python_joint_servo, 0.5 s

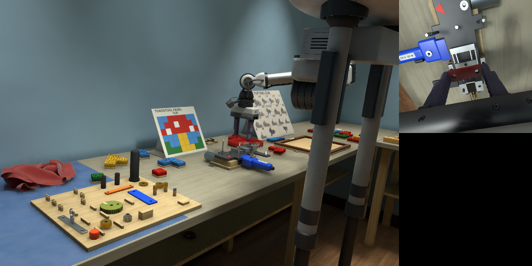R joints 84 101 -95 125 -84 80 -54, 606 -147 119, 0 0 -100, 100 7 0, 55. Torso joints 616. Base. Camera -254 925 397, 71 -68 -20, -68 -73 7
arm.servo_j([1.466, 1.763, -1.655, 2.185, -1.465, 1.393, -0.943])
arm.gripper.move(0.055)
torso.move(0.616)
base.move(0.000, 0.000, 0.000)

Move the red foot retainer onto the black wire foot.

arm.servo_j([1.544, 1.754, -1.660, 2.079, -1.456, 1.406, -1.126])
arm.gripper.move(0.045)
